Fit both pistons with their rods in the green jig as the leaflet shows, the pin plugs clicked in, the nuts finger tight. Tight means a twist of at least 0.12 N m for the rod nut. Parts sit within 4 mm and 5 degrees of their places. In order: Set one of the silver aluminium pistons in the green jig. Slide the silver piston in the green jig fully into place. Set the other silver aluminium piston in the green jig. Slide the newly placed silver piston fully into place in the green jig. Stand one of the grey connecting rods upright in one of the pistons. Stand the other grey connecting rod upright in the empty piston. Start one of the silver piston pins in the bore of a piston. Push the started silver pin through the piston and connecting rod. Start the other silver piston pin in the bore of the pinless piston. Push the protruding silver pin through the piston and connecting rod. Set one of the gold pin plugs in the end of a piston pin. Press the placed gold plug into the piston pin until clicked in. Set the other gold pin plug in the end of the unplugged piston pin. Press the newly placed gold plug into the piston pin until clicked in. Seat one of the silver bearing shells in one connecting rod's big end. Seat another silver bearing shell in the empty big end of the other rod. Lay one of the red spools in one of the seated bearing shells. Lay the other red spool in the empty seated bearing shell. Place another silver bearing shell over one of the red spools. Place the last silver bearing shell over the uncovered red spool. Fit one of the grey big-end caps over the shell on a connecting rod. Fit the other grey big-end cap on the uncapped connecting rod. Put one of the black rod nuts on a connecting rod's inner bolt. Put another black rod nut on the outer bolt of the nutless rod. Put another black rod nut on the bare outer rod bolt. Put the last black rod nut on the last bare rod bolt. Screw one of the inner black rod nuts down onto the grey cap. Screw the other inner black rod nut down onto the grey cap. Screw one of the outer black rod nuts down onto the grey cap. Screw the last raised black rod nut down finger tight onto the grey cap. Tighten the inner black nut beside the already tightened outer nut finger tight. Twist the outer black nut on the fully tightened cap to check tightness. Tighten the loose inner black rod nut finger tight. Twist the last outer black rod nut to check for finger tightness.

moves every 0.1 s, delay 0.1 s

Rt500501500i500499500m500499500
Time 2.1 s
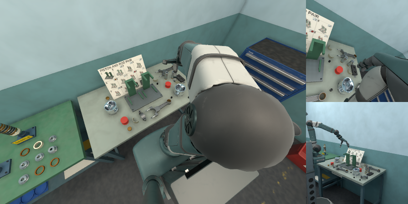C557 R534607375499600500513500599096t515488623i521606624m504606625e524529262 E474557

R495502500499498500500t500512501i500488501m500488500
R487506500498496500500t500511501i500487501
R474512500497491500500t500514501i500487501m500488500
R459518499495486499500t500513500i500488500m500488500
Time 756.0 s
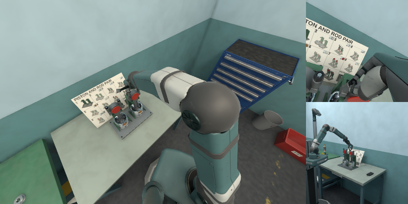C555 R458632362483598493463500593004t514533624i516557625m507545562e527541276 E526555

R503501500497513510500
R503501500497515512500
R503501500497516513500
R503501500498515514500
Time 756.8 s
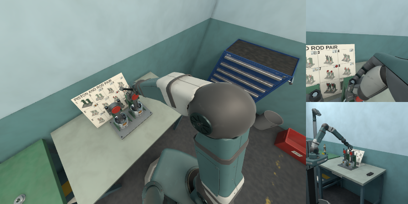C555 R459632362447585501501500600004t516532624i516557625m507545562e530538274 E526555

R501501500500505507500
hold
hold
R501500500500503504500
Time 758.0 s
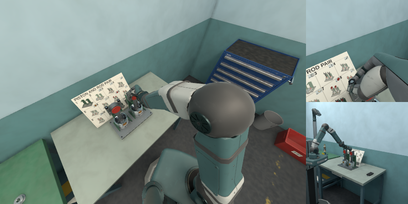C555 R459633362424563516521500598004t516532624i516557625m507545562e530539274 E526555

hold
Rt504528489i505475488
Rt501510497i501491497
Rt500499500i500501500
Rt500497500i500503500
Rt500495500i500505500
Rt500493500i500509500m500499505
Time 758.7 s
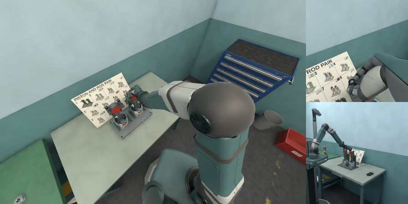C555 R459633362424563516521500598008t516529624i516560625m507545562e530539274 E526555

Rm500499504
Rt499498500i499505500m499499508
R500499500m499499507
R500492500t500501500m500500506
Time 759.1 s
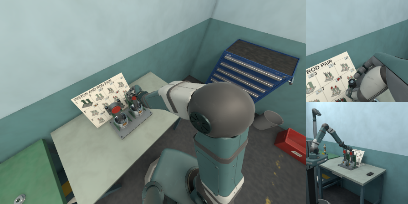C555 R459633362424563516521500598017t515524624i515568625m506543569e530539274 E526555

R500485501500499497500m500500502
R499484501499495489500m500500502
R498488502498490480500m500500502
R495491503498482471500
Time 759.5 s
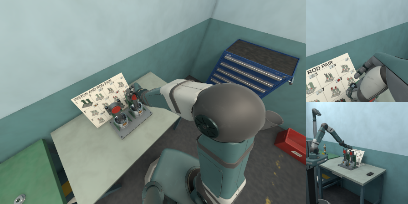C555 R459628362430570512516499599016t515525624i515569625m506543573e531537271 E526555

R494493503499476466500
R493495502502470465500
R494497501505466467500
R494498500509463470500
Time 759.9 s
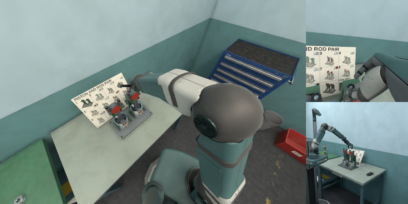C555 R458627362468595494480499598016t515525624i515569625m507543574e529539274 E526555

R494499498512462474500
R495499497514464478500
R496500497514469483500
R497500497511477488500
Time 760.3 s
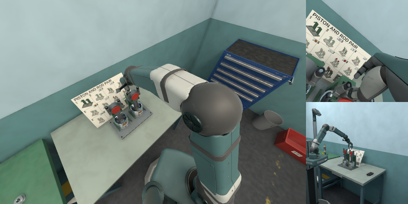C555 R458626362504600504434499575016t515525624i515569625m507543574e526540275 E526555

R499501497508485492500
R500500498504492496500
hold
hold
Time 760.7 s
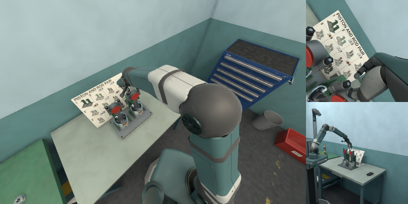C555 R457626362512598516421500561016t515525624i515569625m507543574e526540275 E526555

hold
R500505500499503501500
R500511501498504502500
R500514501498503502500
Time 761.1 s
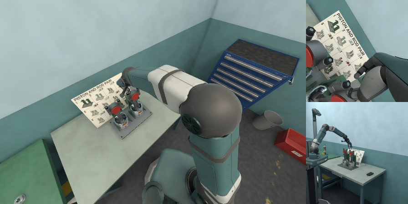C555 R457628362511598514422500563016t515525624i515569625m507543574e525541275 E526555

R500512500
R501507499
R501503499500500500500
hold
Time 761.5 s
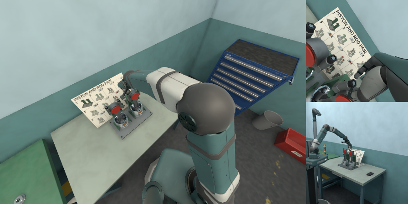C555 R457632362511599513423500564016t515525624i515569625m507543574e525541276 E526555

Rt500504500i500496500
hold
Rt500504500i500496500
Rt500504500i500496500
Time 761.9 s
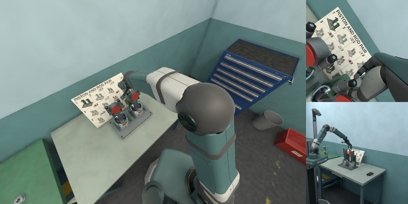C555 R457632362511599513423500564012t515528624i515566625m507543574e525541276 E526555

Ri500496500
Rt500503500i501496500
Rt500498500i501495500
hold
